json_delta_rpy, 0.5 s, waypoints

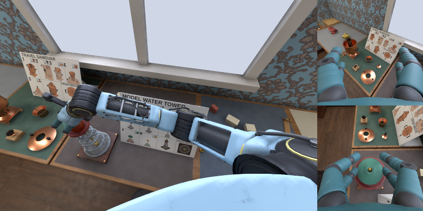R 460 235 303, 37 62 -69, 86 -50 1, 37, tips 19 -27 131, 19 27 131, -19 33 132, -19 -34 132. L 470 501 508, 91 16 -38, 17 -98 0, 112, tips 19 66 131, 19 -66 131, -19 -66 131, -19 66 131. Base. Head -18 54. Camera 122 -20 722, 56 -18 -81, -31 -95 0

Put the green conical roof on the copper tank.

{"right": {"position": {"x": 0.3, "y": 0.4, "z": -1.5}, "grip": 0.69, "thumb": {"thumb_x": 0.0, "thumb_y": -20.0, "thumb_z": 0.0}, "index": {"index_x": 0.0, "index_y": 20.8, "index_z": 0.1}, "middle": {"middle_x": 0.0, "middle_y": -23.9, "middle_z": -6.5}, "ring": {"ring_x": 0.0, "ring_y": 25.0, "ring_z": -6.5}}, "left": {"position": {"x": 0.0, "y": 0.2, "z": 0.0}, "rotation": {"roll": 0.1, "pitch": 0.0, "yaw": 0.0}, "index": {"index_x": 0.0, "index_y": -0.2, "index_z": -0.1}, "middle": {"middle_x": 0.0, "middle_y": -0.1, "middle_z": -0.1}, "ring": {"ring_x": 0.0, "ring_y": 0.1, "ring_z": 0.0}}, "base": {"forward": 0.1, "left": -0.1, "turn_left": 0.0}, "head": {"pan": 0.0, "tilt": -0.1}}
